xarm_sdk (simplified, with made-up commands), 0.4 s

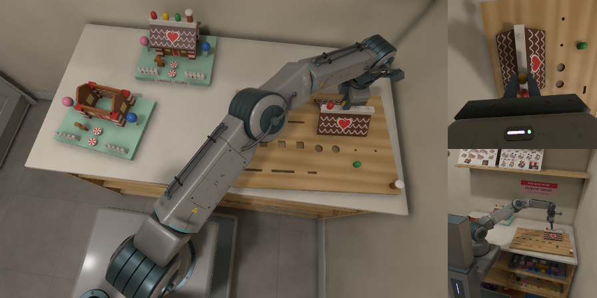R 601 -496 121, 1 -18 -98, -100 -9 0, 20. Base. Camera 144 -149 797, 34 5 -94, 13 -99 0
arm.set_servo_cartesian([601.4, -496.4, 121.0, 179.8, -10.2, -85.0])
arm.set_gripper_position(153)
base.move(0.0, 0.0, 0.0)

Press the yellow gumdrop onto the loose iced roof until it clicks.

arm.set_servo_cartesian([602.6, -497.6, 107.8, 179.8, -10.2, -85.1])
arm.set_gripper_position(3)
